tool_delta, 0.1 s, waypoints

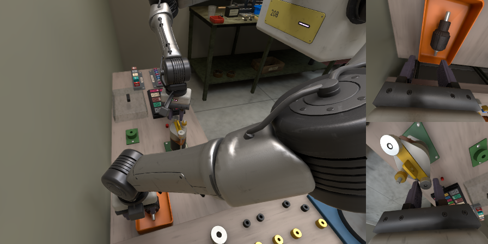R -14 427 487, 0 100 0, -99 0 13, 28. L -100 489 183, 0 100 0, 97 0 23, 50. Base. Camera 591, 2 69 73, 100 -3 0

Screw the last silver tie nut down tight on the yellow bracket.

R504509500500500404500 L500500500501502500500 B500500500
